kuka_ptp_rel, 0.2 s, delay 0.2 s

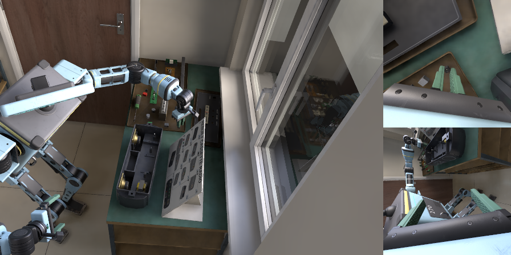R joints 111 88 -69 110 148 -80 -1, 397 -322 233, -6 85 -53, 36 -47 -80, 110. L joints 113 56 -82 69 -95 89 -12, 589 473 39, -1 0 -100, -42 -91 0, 15. Torso joints 334. Base. Camera 943 -758 1461, -15 65 -75, 92 36 13

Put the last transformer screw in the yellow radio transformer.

L: PTP_REL {A1 -0.40, A2 -0.01, A3 -0.05, A4 -0.07, A5 -0.07, A6 -0.45, A7 -0.05}
